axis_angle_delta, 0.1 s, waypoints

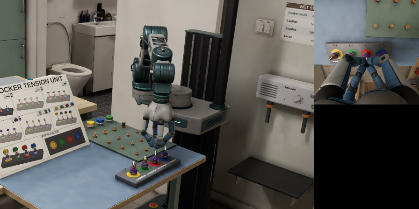R 538 234 104, 0 -1 -100, -70 71 0, 11, tips 0 -14 157, 15 0 157, 0 16 157, -15 0 157. Base. Camera 1753 1059 722, -78 -54 -31, -59 80 9

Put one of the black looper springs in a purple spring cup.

position: 0.0 0.0 -0.7; rotation: 0.64 -0.73 0.24 0.4; gripper: 0.0; thumb: 0.0 0.4 -0.2; index: -0.8 0.0 -0.4; middle: 0.0 -0.6 -0.3; ring: 0.8 0.0 -0.4
base: 0.0 0.0 0.0
